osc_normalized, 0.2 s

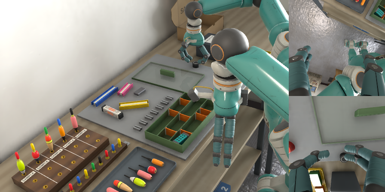R 463 -375 844, 0 0 -100, 94 -34 0, 34, tips 0 -26 130, 12 25 131, -12 25 131. L 267 337 1058, 0 0 -100, 0 -100 0, 126, tips 0 75 145, 12 -74 147, -12 -74 147. Base. Camera 220 986 1626, 28 -78 -56, -96 -28 -9

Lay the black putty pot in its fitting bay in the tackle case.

[0.009, -0.232, -0.002, -0.004, -0.001, -0.001, 0.46, 0.000, 0.000, 0.000, 0.000, 0.000, 0.000, 0.000, 0.000, 0.000, 0.000, 0.000, 0.000, 0.000, 0.000, 0.000, -1.00, 0.000, 0.000, 0.000, 0.000, 0.000, 0.000, 0.000, 0.000, 0.000, 0.000, 0.000, 0.000]
